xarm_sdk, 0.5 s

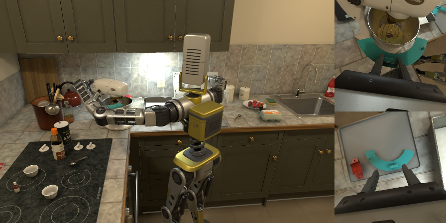R 416 -439 116, -35 27 -90, 60 80 0, 64. L 571 310 234, 21 -59 -78, -94 -34 0, 35. Base. Camera -787 920 842, 68 -60 -42, -66 -75 1
right.set_servo_cartesian([416.3, -438.5, 115.6, 179.8, -26.1, 143.4])
right.set_gripper_position(497)
left.set_servo_cartesian([571.4, 309.7, 234.1, 179.7, -38.7, -70.1])
left.set_gripper_position(270)
base.move(0.0, 0.0, 0.0)

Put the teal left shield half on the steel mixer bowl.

right.set_servo_cartesian([416.1, -438.8, 115.6, 179.7, -26.2, 143.4])
left.set_servo_cartesian([586.3, 284.6, 221.6, 180.0, -38.5, -70.7])
left.set_gripper_position(0)
base.move(-0.2, 0.0, 0.0)
